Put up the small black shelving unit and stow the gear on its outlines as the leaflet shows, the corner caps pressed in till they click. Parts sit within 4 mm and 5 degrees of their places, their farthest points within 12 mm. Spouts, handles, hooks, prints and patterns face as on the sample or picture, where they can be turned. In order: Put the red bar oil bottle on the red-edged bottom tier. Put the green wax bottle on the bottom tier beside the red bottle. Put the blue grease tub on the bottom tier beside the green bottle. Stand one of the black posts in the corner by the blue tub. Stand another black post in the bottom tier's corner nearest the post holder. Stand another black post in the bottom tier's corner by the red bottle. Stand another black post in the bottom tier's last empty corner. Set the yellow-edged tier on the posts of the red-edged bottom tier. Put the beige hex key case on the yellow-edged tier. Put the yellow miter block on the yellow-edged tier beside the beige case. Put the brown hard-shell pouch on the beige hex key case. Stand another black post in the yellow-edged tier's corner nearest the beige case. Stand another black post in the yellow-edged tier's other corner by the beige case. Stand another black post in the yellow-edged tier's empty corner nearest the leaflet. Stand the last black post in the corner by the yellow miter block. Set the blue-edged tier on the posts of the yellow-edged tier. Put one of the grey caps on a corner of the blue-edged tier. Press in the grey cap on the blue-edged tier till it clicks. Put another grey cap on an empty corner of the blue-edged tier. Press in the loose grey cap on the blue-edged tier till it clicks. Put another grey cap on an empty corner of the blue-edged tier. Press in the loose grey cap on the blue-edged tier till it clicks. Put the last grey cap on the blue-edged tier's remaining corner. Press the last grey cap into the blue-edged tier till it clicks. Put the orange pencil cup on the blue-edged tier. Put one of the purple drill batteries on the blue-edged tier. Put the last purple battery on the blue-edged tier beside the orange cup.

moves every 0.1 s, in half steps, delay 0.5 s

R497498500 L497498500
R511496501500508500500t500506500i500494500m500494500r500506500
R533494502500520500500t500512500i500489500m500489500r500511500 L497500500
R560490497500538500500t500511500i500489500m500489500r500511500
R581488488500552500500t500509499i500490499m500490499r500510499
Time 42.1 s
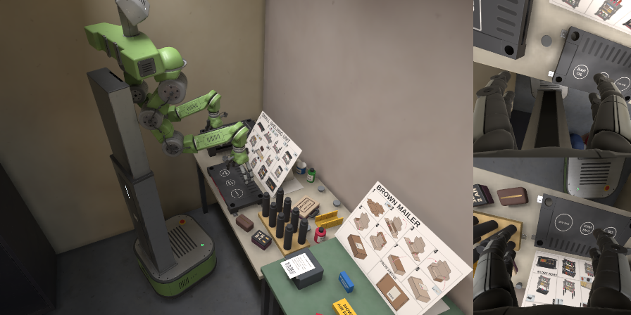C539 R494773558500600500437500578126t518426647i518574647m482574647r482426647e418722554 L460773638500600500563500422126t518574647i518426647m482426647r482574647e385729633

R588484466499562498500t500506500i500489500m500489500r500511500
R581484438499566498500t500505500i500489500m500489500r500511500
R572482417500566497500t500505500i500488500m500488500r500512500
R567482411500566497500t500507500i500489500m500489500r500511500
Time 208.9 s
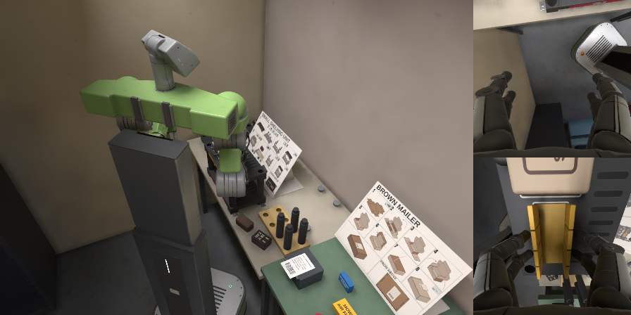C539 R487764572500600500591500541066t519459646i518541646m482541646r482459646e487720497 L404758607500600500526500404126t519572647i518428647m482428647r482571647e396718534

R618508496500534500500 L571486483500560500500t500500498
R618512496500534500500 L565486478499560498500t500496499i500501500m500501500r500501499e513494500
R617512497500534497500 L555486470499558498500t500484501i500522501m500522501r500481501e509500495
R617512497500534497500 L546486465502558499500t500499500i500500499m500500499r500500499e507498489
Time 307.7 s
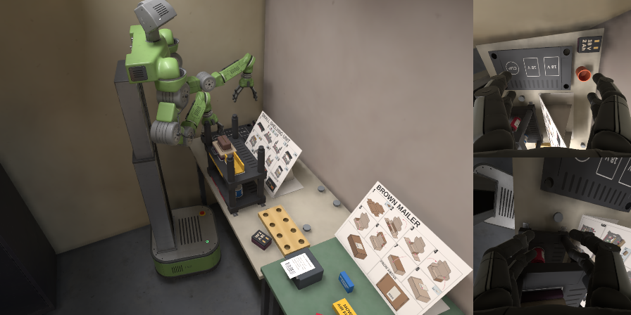C539 R455777646518598506578482560054t519465646i518535646m482535646r482465646e425722568 L502759729490599496596510527126t519573647i518428646m482428647r482572647e445709689

R476548553488434489500 L510568500500496503500
R465518573488436489500 L514586504500496503500
R456496588487438487500 L516600507500496503500
R456486594488442489500 L518608509500496503500
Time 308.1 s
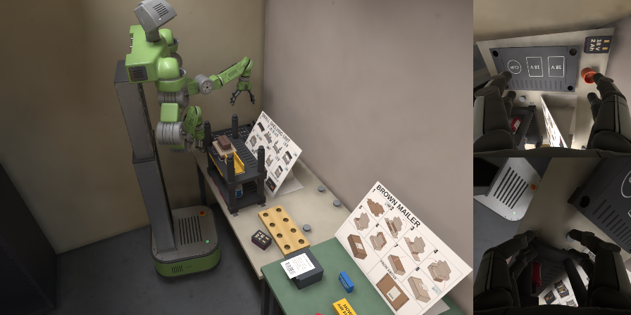C539 R443797645521598507547484587054t519465646i518535646m482535646r482465646e425728564 L499764726489599495595512530126t519573647i518428646m482428647r482572647e442713687

R458488587490450490500 L516608507501496502500
R472504560494466492500 L511588504502496499500
R485520528496482495500 L506566501
R494528505 L502540499
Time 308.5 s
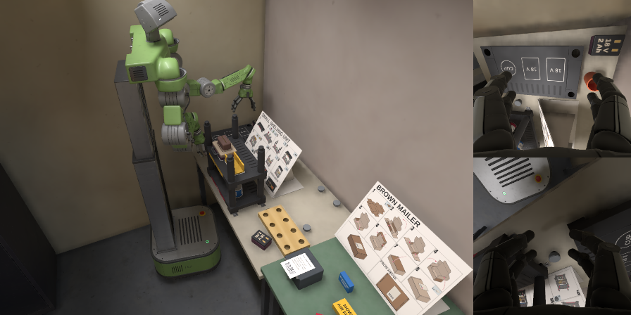C539 R439808655525596509502491600054t519465646i518535646m482535646r482465646e424733574 L501778726486599494593516532126t519573647i518428646m482428647r482572647e445718688

R497520500 L500522497
R499512496 L499508496
Re503538487
R499500498 L499500498
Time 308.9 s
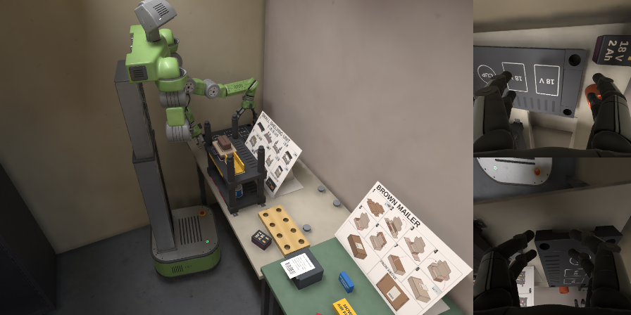C539 R431806673529595510467500594054t519465646i518535646m482535646r482465646e422731591 L504800728483598493592518535126t519573647i518428646m482428647r482572647e451722692

hold
hold
R500518500501498502500 L499516498
R500536500 L499536498501500502500
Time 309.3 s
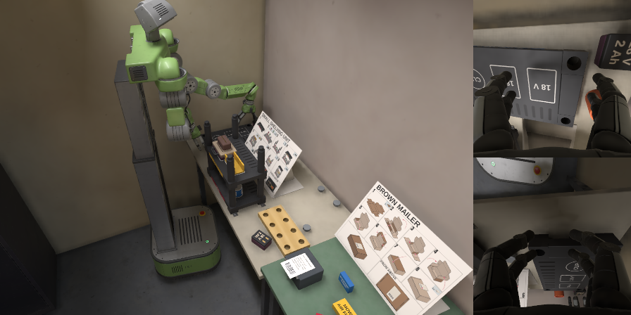C539 R431811674529595510465501594054t519465646i518535646m482535646r482465646e421732593 L505806728484599493592517535126t519573647i518428646m482428647r482572647e452722692

R502548499 L499546498
R502544499 L499542498
R506528501 L493526495
R508508504 L488508495
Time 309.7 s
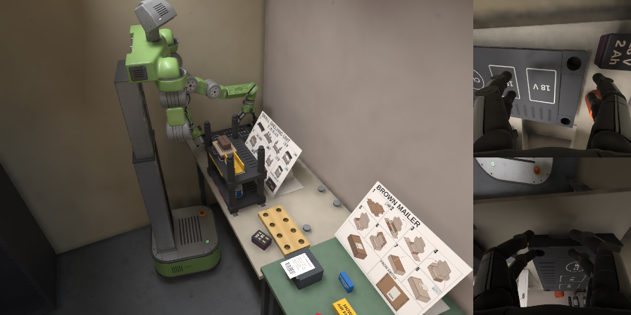C539 R431811674529595510465501594054t519465646i518535646m482535646r482465646e421732593 L505806728484599493592517535126t519573647i518428646m482428647r482572647e452722692

R511498504 L484498493
R513498503 L484496493
R513498503 L485496491
R511496504502500499500 L485498491t500499500
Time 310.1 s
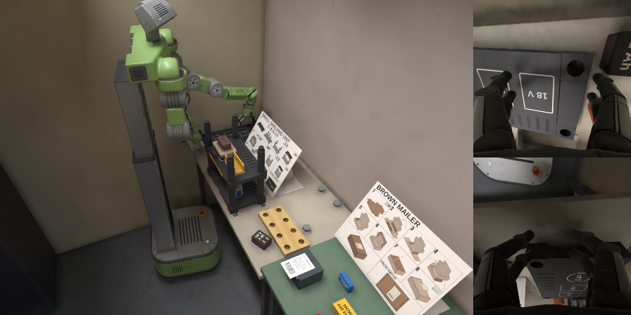C539 R431820674529595511464500593054t519465646i518535646m482535646r482465646e421733596 L505815728483598494592518535126t519573647i518428646m482428647r482572647e456720695

R509490505 L488494492r500492503
R508484504 L491488492r500488505
R505472503m500502501 L491478492t499493502r500485506
R503466503m500503501 L491474492t499492503r500483507
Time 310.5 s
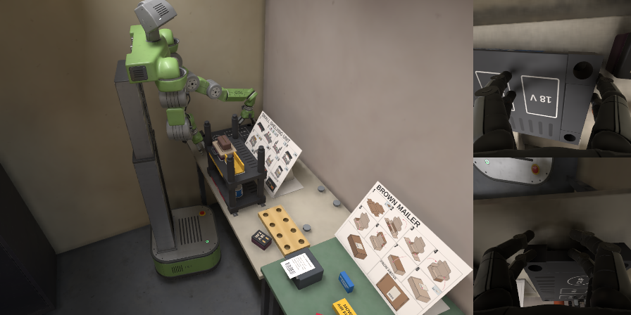C539 R433821675528595511464500593054t519465646i518535646m482535646r482464646e422733597 L502816728484599494592517535126t519573647i518428646m482428647r482576645e453724693

R503472503m500504501r500502500 L491480492t499492503r500481507
R504482505r500501500 L491488492t499491503r500480507
R504488505m500505500 Lr500479507
L492500494t499492503r500478507
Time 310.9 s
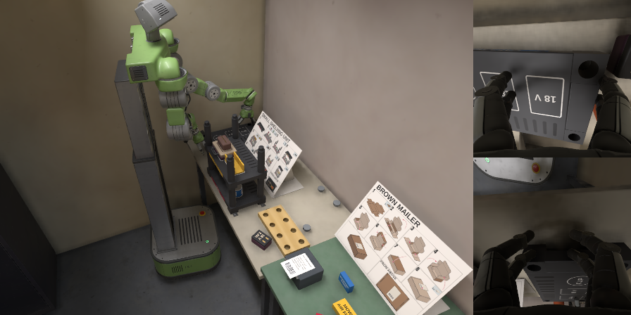C539 R435820675528595511464500593054t519465646i518535646m482534646r482463646e422733596 L502815728484599494592517536126t519577645i518428646m482428647r482582642e451725692

Rm500506500 Lt499492503r500477507
Rm500507501 Lr500476507
Lt499493502r500475507
Lr500474507
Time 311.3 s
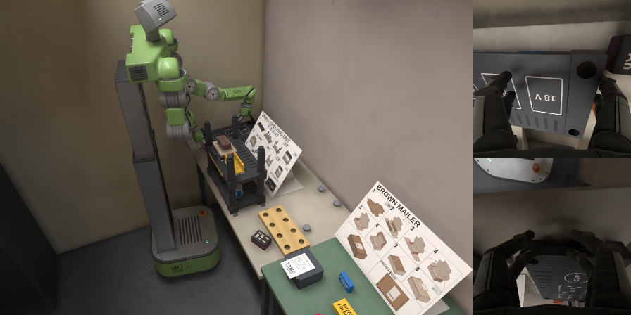C539 R434816675528595511463500593054t519465646i518535646m482533647r482465646e422733595 L502811728484599495592517536126t519575646i518428646m482428647r482580643e449725691

Rm500506501 Lr500473507
Lr500473507
Rm500506501 L490510490r500472507
R507496505m500506501 L490518490r500471507
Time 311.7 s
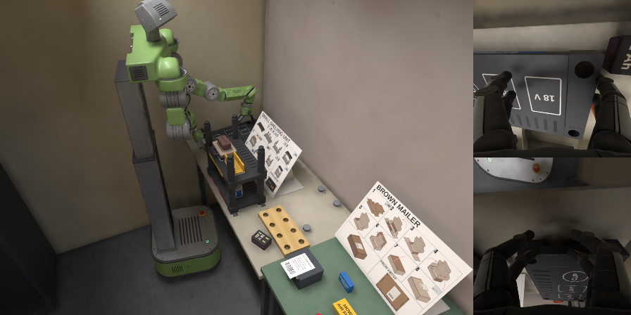C539 R434816675528595511463500593054t519465646i518535646m482534646r482465646e422733595 L502810728484599494592517536126t519572647i518428646m482428647r482578644e450725691

L490522490t499495501r500471507
R508496504 L488522489r500470507
R507496505 L487518490t499496501r500469507
R504496502 L487516490r500468507
R494494499 L487510490
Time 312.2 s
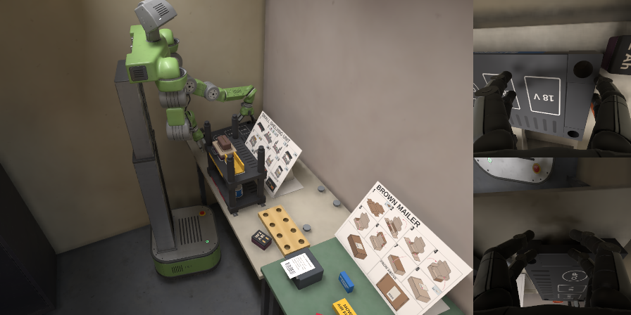C539 R434816675528595511463500593054t519465646i518535646m482535647r482465646e422733595 L502811728484599495592516536126t518571647i518428646m482428647r482576645e450725691

R484492493 L485506489r500467507
R479488487 L479504487t500498500
R479484481503502497500 L474504485t500501500
R479482478503500497500 L470504483t500504499
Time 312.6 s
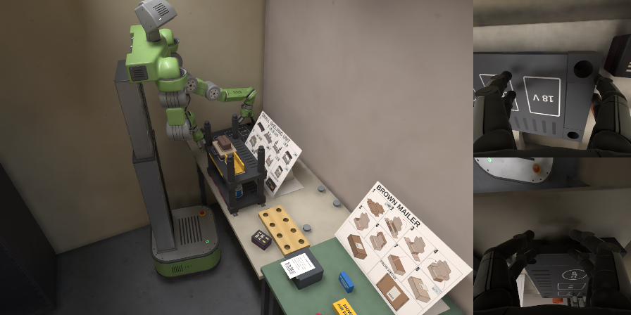C539 R434817675528595511462500593054t519465646i518535646m482536647r482465646e422733595 L502814728484599494592516536126t518571647i518428646m482428647r482576645e451725692

R476486474502498499500m500498499 L473500486t500504499r500487502
R476486474500498500500m500496499 L478496489r500509499
R476484474500498500500m500496499 L478498489r500516498
R477484475500496500500 L478498489r500518497
